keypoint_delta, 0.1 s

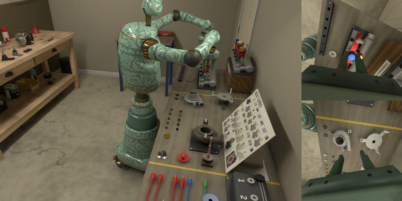R 384 590 1439, -1 100 0, 99 1 13, 50. L 468 625 1939, -1 100 -1, 100 1 -6, 22. Base. Camera 851, 0 50 86, 100 0 0

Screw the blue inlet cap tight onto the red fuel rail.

R500500500 L511503525480499509526500494 B500500500
